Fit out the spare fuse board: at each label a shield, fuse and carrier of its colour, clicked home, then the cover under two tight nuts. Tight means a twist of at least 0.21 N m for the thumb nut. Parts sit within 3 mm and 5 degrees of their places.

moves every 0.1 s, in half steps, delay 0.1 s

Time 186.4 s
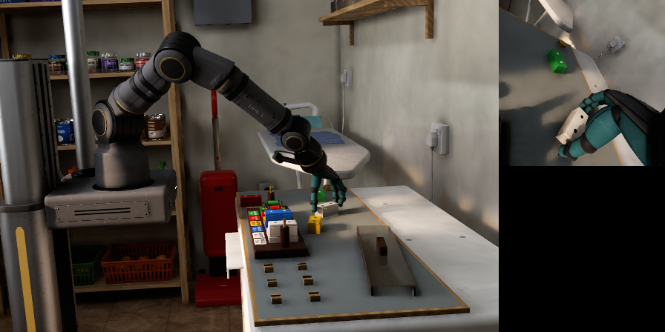C510 R542590600500600500578500563068t513499604i520579605m505580605e461497569

hold
Rt500504500i500497500m501497500
Rt500509500i500492500m501491500
Rt500513500i500488500m500488500
Rt500504500i500498500m500498500
Rt500513500i499495500m500495500
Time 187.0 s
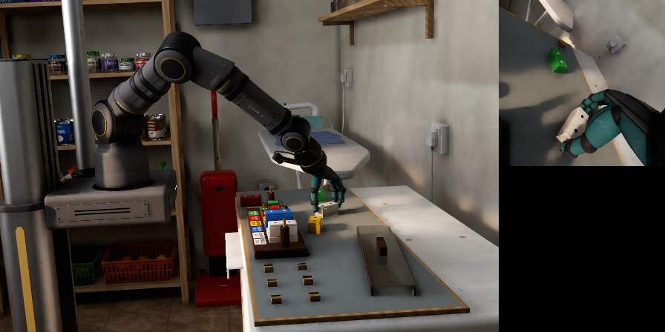C510 R542590600500600500578500563054t513506604i520572605m506573605e461497569

Rt501524497i499490499m500491498
Rt502531494i499484499m500485497
R500498500
R500492500500502500500t502530493i499482498m499483496
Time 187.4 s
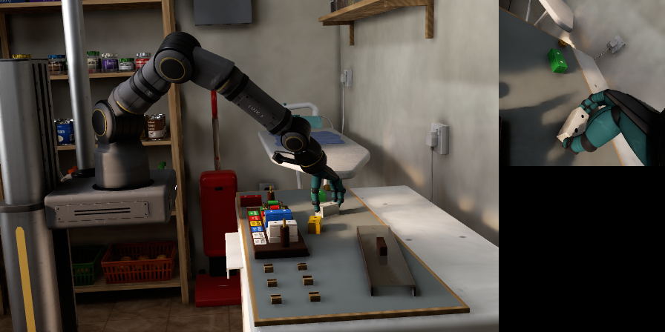C510 R542590600500600500578500563050t513509605i520572605m506572605e461497569

R500476500500504500500
R497456495500508500500
R488428476500516500500
R471410451500526500500
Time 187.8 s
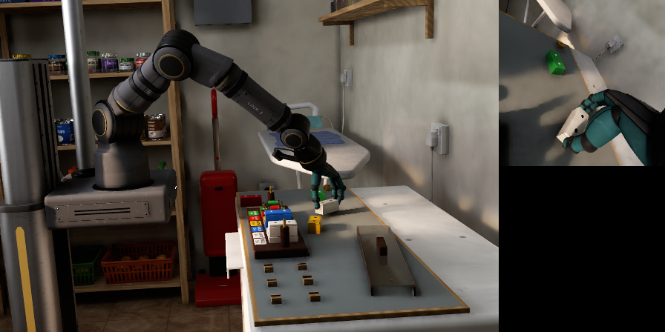C510 R542587600500600500579500561050t512509605i520571605m505572605e460495570

R452416416500534500500
R434436389500540500500
R421464366500542502500
R417482358500542502500t503530493i499484498m500485497
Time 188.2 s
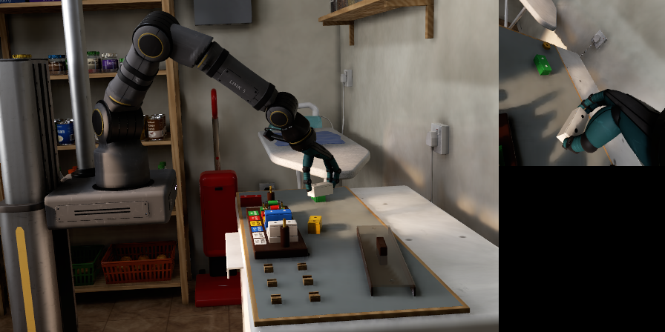C510 R537575592501600500587500550050t512509605i520571605m505571605e448485571

R413494353500542502500
R413500355500542502500
R416504360500542500500
R425508371500538500500t502529494
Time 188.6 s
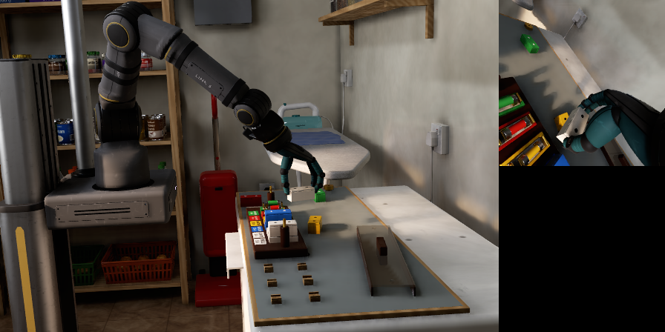C510 R522572566500600500597500525050t513509605i520571605m506571605e435480569

R446520407500528500500
R466532444500516502500
R486530476t503528494i498485498m499486497
R495520491t503527495
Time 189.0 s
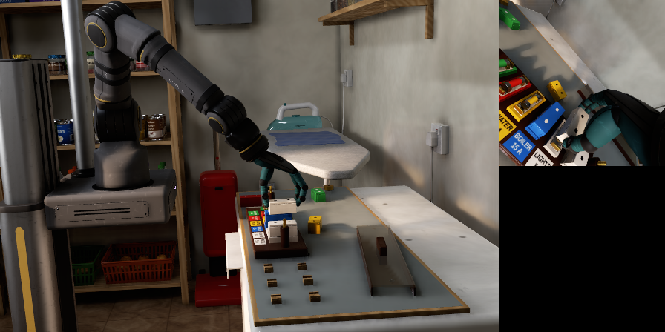C510 R512574549500600500600500508050t513509605i520571605m506571605e427480565

Rm499486498
Rt502527495
hold
hold
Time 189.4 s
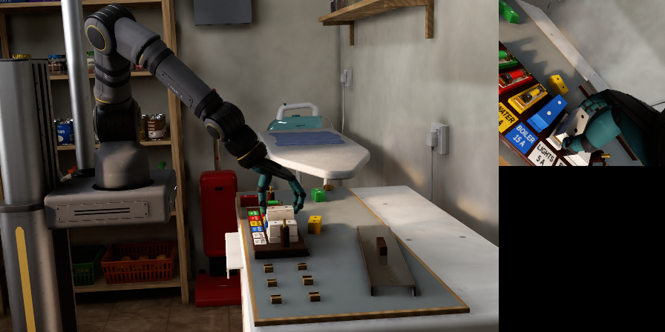C510 R511577548500600500600500507050t514508605i519571605m505571605e428481564

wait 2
R502500500
R502500500500498500500
R502502500500496500500
R502502502500494500500t500528495i500486499
R502504502
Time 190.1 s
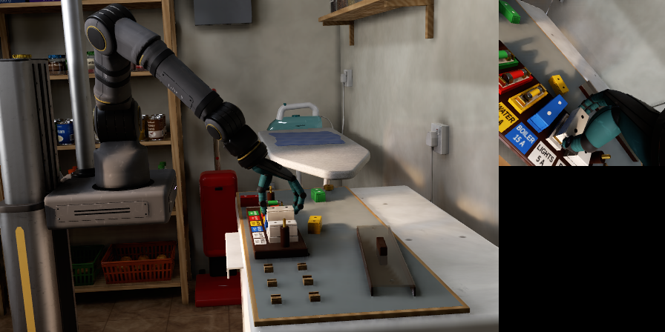C510 R511577548500600500600500508050t514508605i519571605m505571605e428482564

R502508502
R502510500
R502512500
R500512500t502529494i499485498m500486497
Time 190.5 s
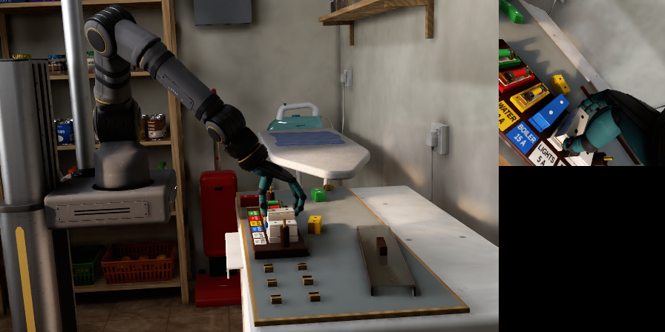C510 R512578548500600500600500510050t512508605i520571605m505571605e428482563

R500512500
R500512500t503530493
R500516500
R500518500t503531493i498484498m499485497
